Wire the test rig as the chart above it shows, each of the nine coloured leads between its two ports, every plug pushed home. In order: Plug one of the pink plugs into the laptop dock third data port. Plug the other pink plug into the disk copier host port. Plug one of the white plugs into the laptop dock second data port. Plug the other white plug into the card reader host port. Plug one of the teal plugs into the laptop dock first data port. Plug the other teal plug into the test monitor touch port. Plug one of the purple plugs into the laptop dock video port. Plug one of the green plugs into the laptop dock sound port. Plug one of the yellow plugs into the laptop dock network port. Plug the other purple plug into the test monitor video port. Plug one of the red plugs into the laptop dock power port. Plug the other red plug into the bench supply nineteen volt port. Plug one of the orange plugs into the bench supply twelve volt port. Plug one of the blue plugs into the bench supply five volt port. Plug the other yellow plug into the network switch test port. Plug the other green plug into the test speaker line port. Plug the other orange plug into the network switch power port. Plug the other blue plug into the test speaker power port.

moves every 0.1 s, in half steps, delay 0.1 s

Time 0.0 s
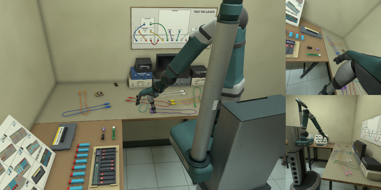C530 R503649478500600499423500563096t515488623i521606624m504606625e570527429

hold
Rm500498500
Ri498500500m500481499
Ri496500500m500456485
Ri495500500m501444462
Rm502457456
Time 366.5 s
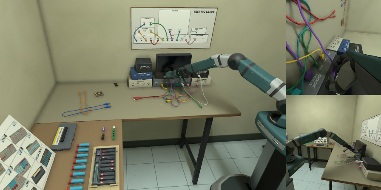C530 R555676624505562579400502505013t517527606i517567607m506544574e632599524

hold
Rt501505500i501495500
hold
hold
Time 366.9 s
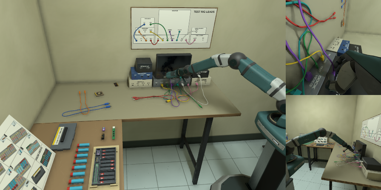C530 R555676623505562579400502505012t517528606i517566607m506544574e632599524

Ri500495500
Rt500501500i500495500
Rt500501500
Rt500503500
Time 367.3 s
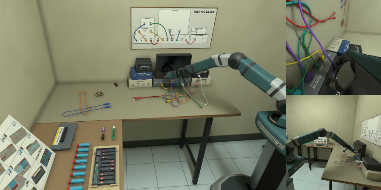C530 R555676623505562579400502505004t518532606i518559608m507544574e632599524

Rt500504500
Rt500500499i500499499
Rt500502498i501495498m500500498
Rt500505497i501493497m500500497
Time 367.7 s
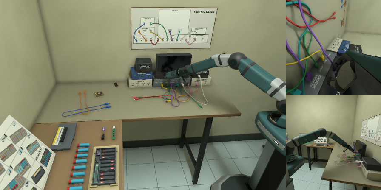C530 R555676623505562579400502505000t518535606i518558608m507544574e632599524

R503502505t501506497i502493497m500500497
R506502508500502500500t501504498i501495498m500500497
R508502512t500501500i500498500m500500497
R505502515m500500497
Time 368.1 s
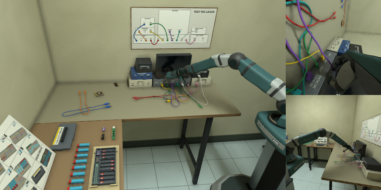C530 R555676624505562579400502505000t518536605i520555606m507544570e632599524

R502500515m500500497
R504498517m500500497
R504500514t499501500i500499500m500500499
Rm500500501
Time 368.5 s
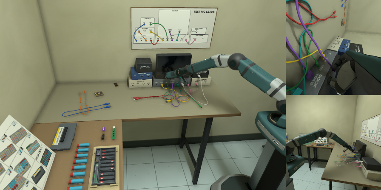C530 R555676625506562579400502505000t518536605i519555607m507544567e632600525

Rt500500501i500499501m500500502
Rm500500502
R502498510t500501500
R502498504i500498501
R503500500i500499501
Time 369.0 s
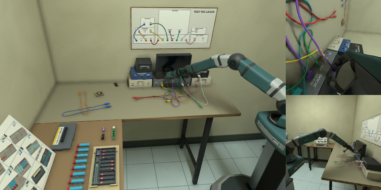C530 R555676625506561579400502505000t518535606i519555606m507544568e632600525

R503500500t500499501i500502501m500500501
Rt500495501i499508501m500500502
Rt499493501i498511500m500500506
R500500500t499492502i498511501
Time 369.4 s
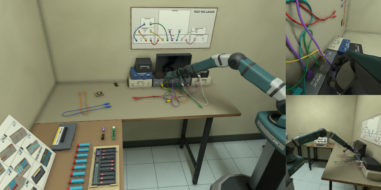C530 R556676625506562579400502506002t518534606i519557607m507544569e632599524

Rt499495501i498509501
Rt500498500i499507501
Rt500499499
R499498499t500500499i500499500
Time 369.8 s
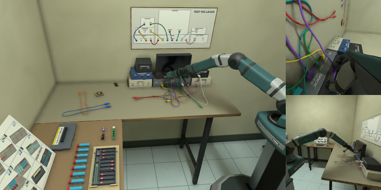C530 R556676625505562579400502506015t517526608i517569608m507544574e632599524

R495480490
R497460476496500502500t500497500i500500499
R511456445481508507500i500501500
R526464416464518511500t500498500
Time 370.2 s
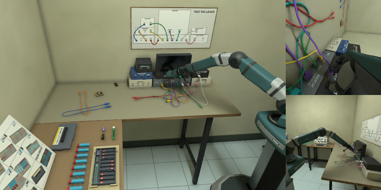C530 R555672622505562578400501505015t517526607i517569608m507544574e633596523

R536474399451524513500
R537480394450528512500
R533486409457526510500
R527488428465522506500
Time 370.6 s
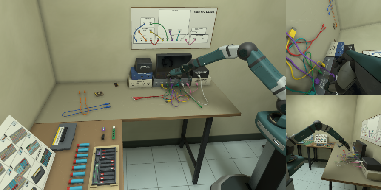C530 R561667603508582556402496520018t517524607i517570608m507544574e638580514

R515494459479514503500
R506498484
hold
hold
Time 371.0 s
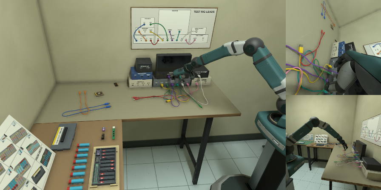C530 R565666592510590541405497531018t517524607i517570608m507544574e640574509

hold
B503500500
B510500500
B518500500
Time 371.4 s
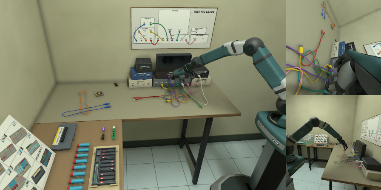C530 R564666592511591541405497531018t517524607i517570608m507544574e640574509

B526500500
B533500500
B540500499
B546500499
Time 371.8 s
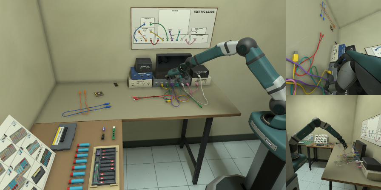C530 R553666591511591541405497531018t517524607i517570608m507544574e630574508

B552500499
B558500499
B563500499
B566500499
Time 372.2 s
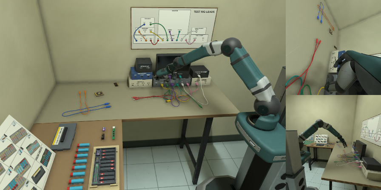C530 R532666589511591541405497531018t517524607i517570608m507544574e610574506

B569500499
B573500499
B575500499
B576500499
